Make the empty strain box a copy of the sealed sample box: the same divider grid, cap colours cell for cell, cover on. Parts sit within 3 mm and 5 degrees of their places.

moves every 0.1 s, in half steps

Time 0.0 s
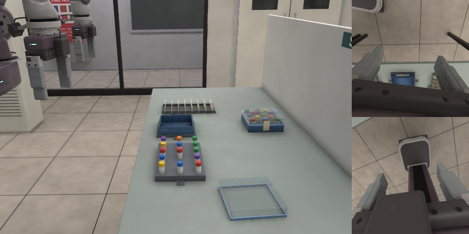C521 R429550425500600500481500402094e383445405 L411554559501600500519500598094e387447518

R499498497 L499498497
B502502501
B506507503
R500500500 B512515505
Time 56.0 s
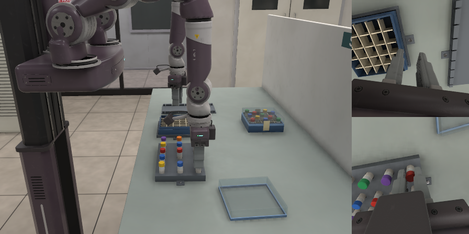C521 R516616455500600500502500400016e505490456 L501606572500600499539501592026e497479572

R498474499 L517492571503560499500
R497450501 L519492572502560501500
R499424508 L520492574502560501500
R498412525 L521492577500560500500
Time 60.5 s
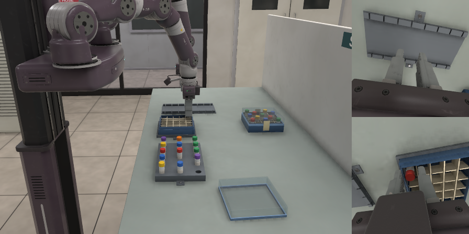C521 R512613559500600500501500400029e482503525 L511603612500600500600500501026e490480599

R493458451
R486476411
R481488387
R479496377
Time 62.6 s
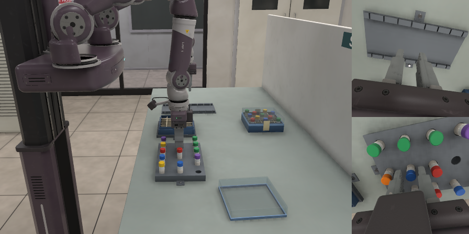C521 R501616488500600500502500400029e501489489 L511603612500600500600500501026e490481599

hold
hold
hold
R498486499
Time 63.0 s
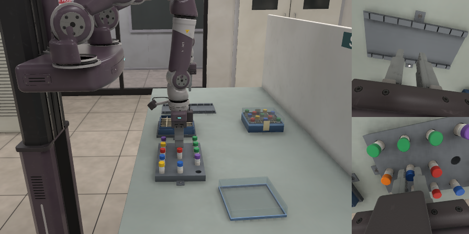C521 R501616488500600500502500400016e501489488 L511603612500600500600500501026e490481599

R498466499
R497442501
R498420506
R497426531
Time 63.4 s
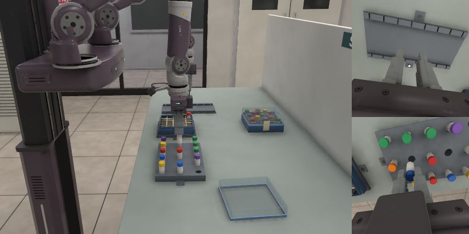C521 R502602490501600500502500400016e496478488 L511603612500600500600500501026e490481599

R495458576
R494486609
R497498621
R497502623
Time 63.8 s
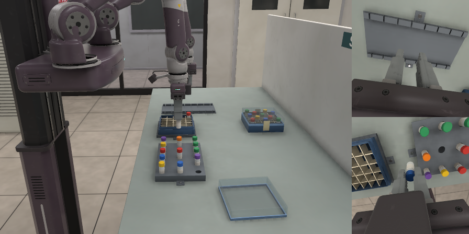C521 R501599509500600499502499400016e488474502 L511603612500600500600500501026e490481599

R493502621
R492502619
R492504619
R494504619
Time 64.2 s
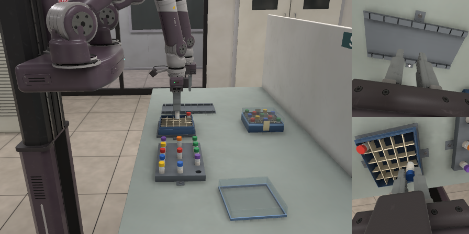C521 R500600535500600499502499400016e480479516 L511603612500600500600500501026e490481599

R495502618
R493502602
R493502576
R496500544
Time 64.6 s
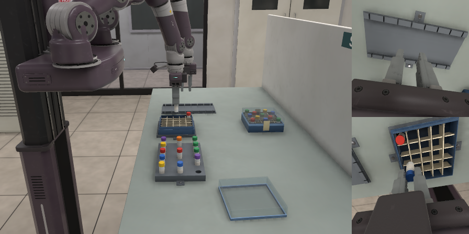C521 R499601557500600499502499400016e475486525 L511603612500600500600500501026e490481599

R499500517
hold
R498498499502500501500
hold
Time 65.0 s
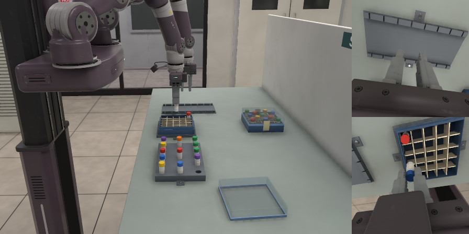C521 R499601559500600500502500400016e475487526 L511603612500600500600500501026e490480599

hold
R498516499
R498532499
R496540498
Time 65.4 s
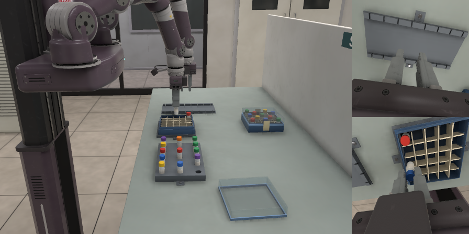C521 R499605559500600500502500400016e475491527 L511603612500600500600500501026e490481599

R496538498
R497536497
R497534497
R499526497
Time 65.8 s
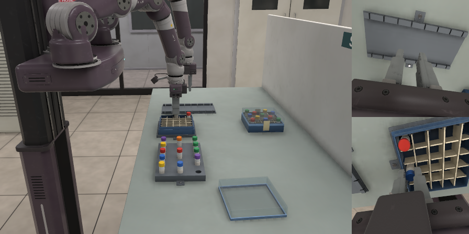C521 R499613559500600500502500400016e476498528 L511603612500600500600500501026e490480599

R499518497
R499508497
hold
hold
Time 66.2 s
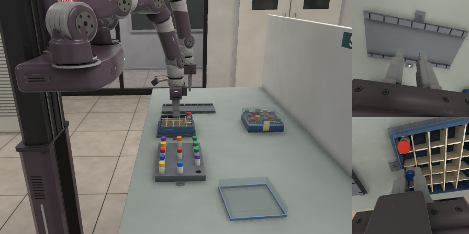C521 R499615559500600500502500400016e477500529 L511603612500600500600500501026e490481599

R496502498500500500515
R496502498500500500513
hold
hold
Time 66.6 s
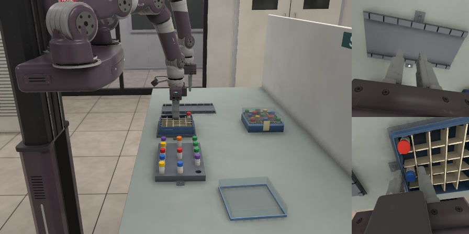C521 R499616560500600500502500400029e476500529 L511603612500600500600500501026e490481599

R499482497
R500458496
R506452470
R517466427
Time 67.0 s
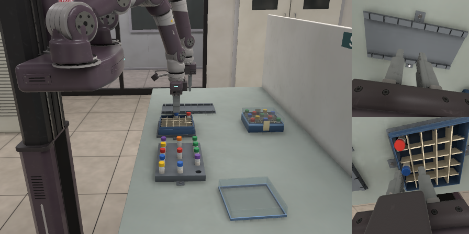C521 R499609557500600500502500400029e477493527 L511603612500600500600500501026e490481599

R527484394
R531494378
R534498373
R534498373498500499500
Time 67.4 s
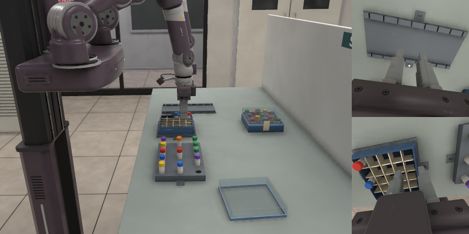C521 R507607530500600501502501400029e486486514 L511603612500600500600500501026e490481599

R531498374
R531500374
R528508386
R523522407
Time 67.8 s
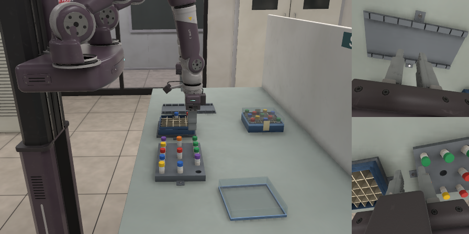C521 R514608505500600501502501400029e495484498 L511603612500600500600500501026e490481599

R514534438
R504538471
R499532493
hold
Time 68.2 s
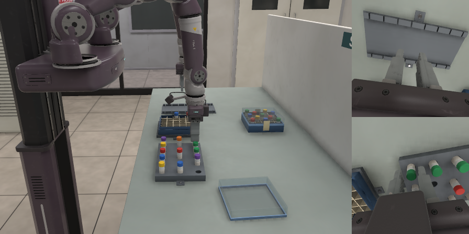C521 R515616500500600500502500400029e500491494 L511603612500600500600500501026e490481599

hold
hold
hold
R499500497
hold
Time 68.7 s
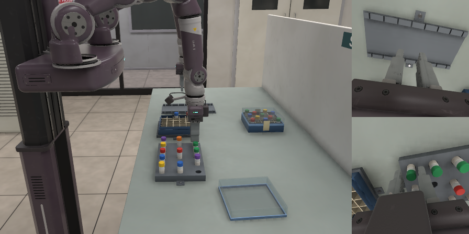C521 R515616500500600500502500400029e500491494 L511603612500600500600500501026e490481599

R499500497
R500500496500500500471
hold
hold
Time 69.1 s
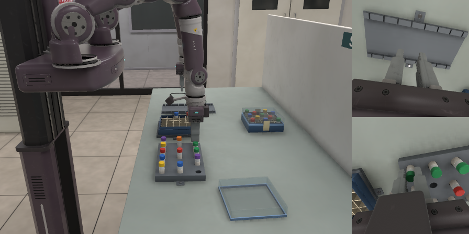C521 R516616499500600500502500400016e500491493 L511603612500600500600500501026e490481599

hold
R496494498
R496474498
R497448501
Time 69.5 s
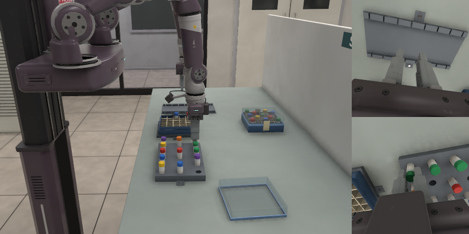C521 R515612500500600500502500400016e499489493 L511603612500600500600500501026e490481599

R493422510
R485412524
R467442562
R450480600
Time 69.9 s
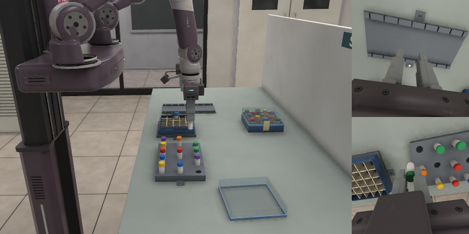C521 R510599509500600500502500400016e492476497 L511603612500600500600500501026e490481599

R444500618
R441504620
R438504617
R438504617
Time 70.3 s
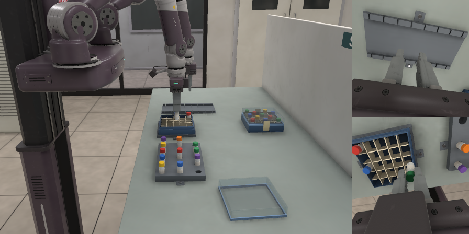C521 R498600535500600499502499400016e480478514 L511603612500600500600500501026e490481599

R440504618
R442504614
R451502592
R466500564
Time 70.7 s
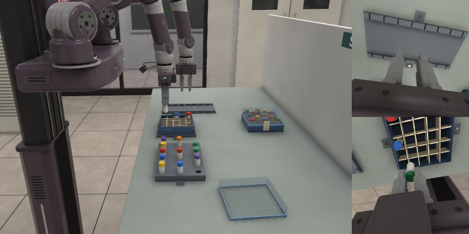C521 R488600555500600499502499400016e469483526 L511603612500600500600500501026e490481599

R482500531
R493500510
hold
hold
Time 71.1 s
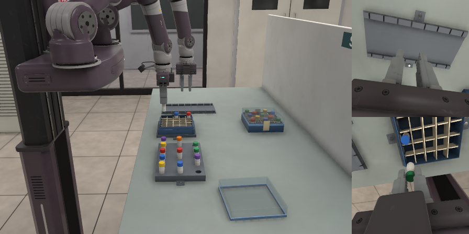C521 R486601559500600500502500400016e468484528 L511603612500600500600500501026e490481599

hold
hold
R496516498
R496532498
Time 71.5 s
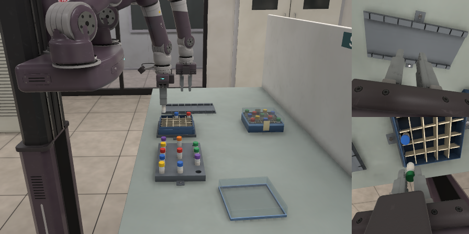C521 R486602559500600500502500400016e468485528 L511603612500600500600500501026e490481599

R496538498
R499538497
R499536497
R499534497
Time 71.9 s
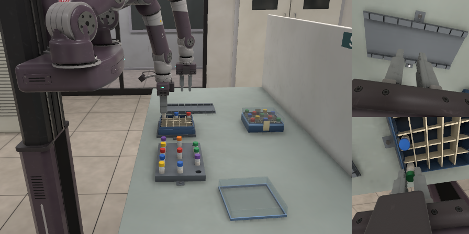C521 R486611559500600500502500400016e469492531 L511603612500600500600500501026e490481599

R497526497
R497518497
hold
R498500499
hold
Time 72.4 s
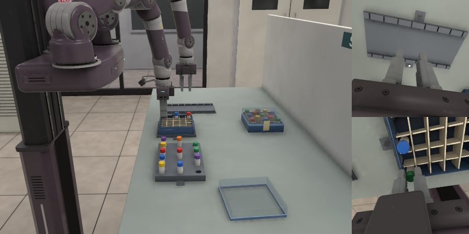C521 R486615559500600500502500400016e469496531 L511603612500600500600500501026e490481599

hold
R498500499500500500515
R498500499500500500513
hold
hold
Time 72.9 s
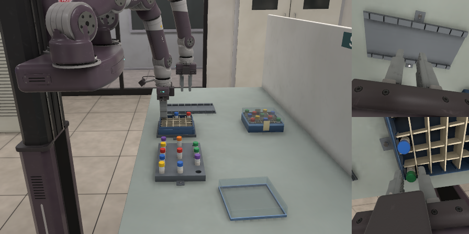C521 R486615559500600500502500400029e469497531 L511603612500600500600500501026e490481599

R497484497
R498462495
R499454471
R500468430
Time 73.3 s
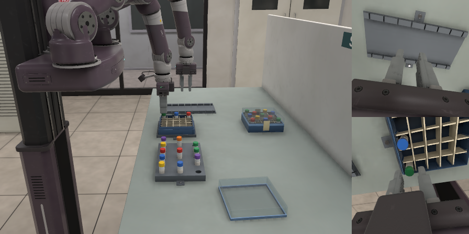C521 R486609557500600500502500400029e469490529 L511603612500600500600500501026e490481599

R503482397
R504494382
R502498376
R500500376e544482454 Le497502501
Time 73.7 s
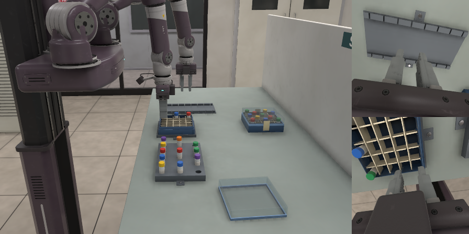C521 R487607533500600501502501400029e476483520 L511603612500600500600500501026e490481599

R502500376
R502500374
R500500374500500500500
R500500374
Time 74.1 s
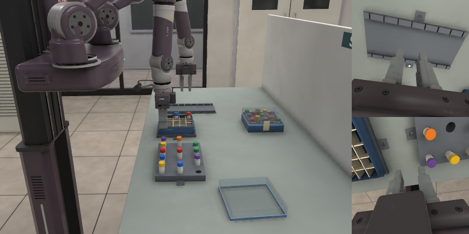C521 R487607510500600501502501400029e487480506 L511603612500600499600500501026e490481599

R501508387
R501524413
R500536445
R497540477
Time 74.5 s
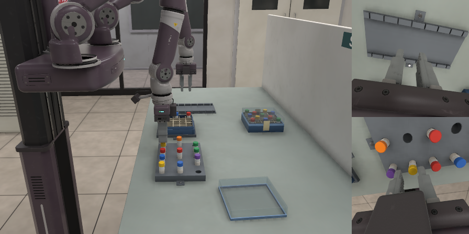C521 R488612488500600501502501400029e496486491 L511603612500600500600500501026e490481599

R498530495
hold
R499502497
hold
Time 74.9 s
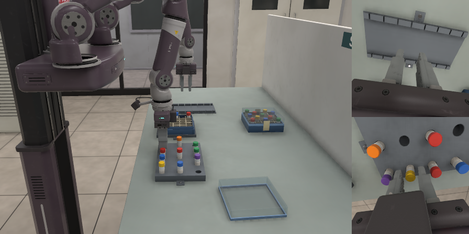C521 R488616488500600500502500400029e497490492 L511603612500600500600500501026e490481599

hold
hold
R497498501
R497498503500500500471
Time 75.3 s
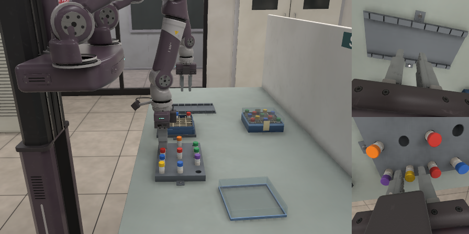C521 R488616488500600500502500400029e497490492 L511603612500600500600500501026e490481599

hold
hold
hold
R499496497
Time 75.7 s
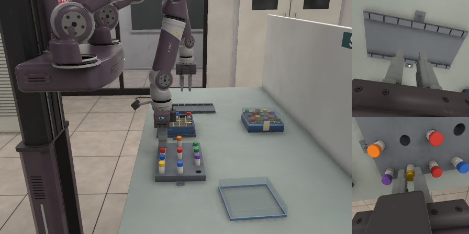C521 R488616488500600500502500400016e497490492 L511603612500600500600500501026e490481599

R499474497
R500448500
R502422512
R506414531
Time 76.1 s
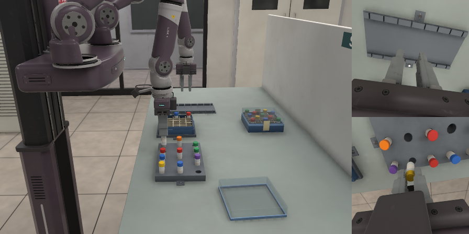C521 R489603490501600500502500400016e493479492 L511603612500600500600500501026e490481599

R517444571
R528482606
R534500626
R535502629e470522563 Le502500501
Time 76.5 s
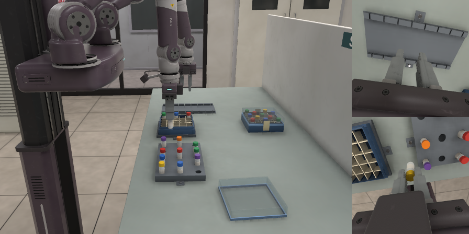C521 R495599513500600499502499400016e485473503 L511603612500600500600500501026e490481599

R535502629
R532502627
R532502627
R530504622
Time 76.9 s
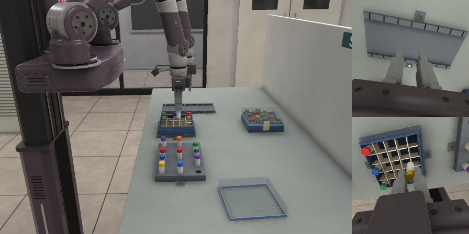C521 R502600540500600499502499400016e480480516 L511603612500600500600500501026e490480599

R525504598
R518502569
R508500536
hold
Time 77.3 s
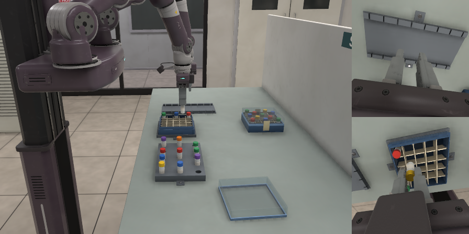C521 R506601553500600499502499400016e479487522 L511603612500600500600500501026e490480599

hold
hold
hold
R498498499
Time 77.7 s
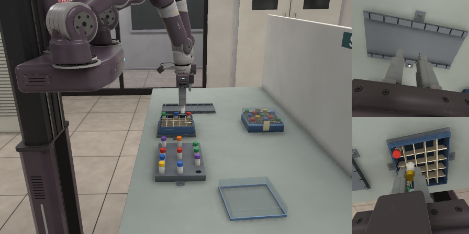C521 R506601553500600500502500400016e479487522 L511603612500600500600500501026e490481599

R498508499
R497524497
R498536495
R499538497
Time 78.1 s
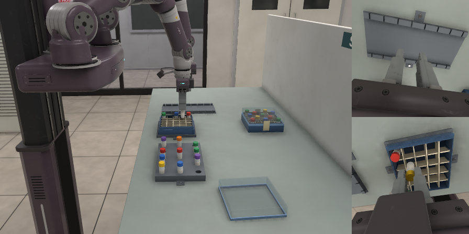C521 R506607553500600500502500400016e480491523 L511603612500600500600500501026e490481599

R499538497
R497536497
R498530499
R498522499
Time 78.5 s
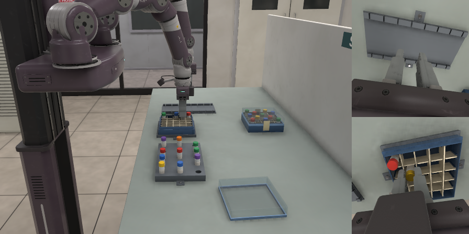C521 R506614553500600500502500400016e481498524 L511603612500600500600500501026e490480599

R497512497
R497504497
hold
hold
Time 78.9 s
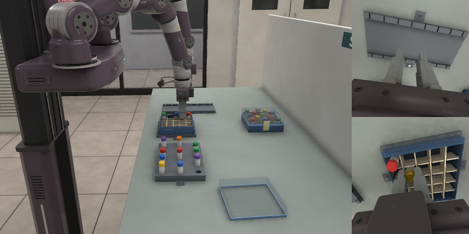C521 R506615553500600500502500400016e481499524 L511603612500600500600500501026e490481599

R497502497500500500515
R497502497500500500513
hold
hold
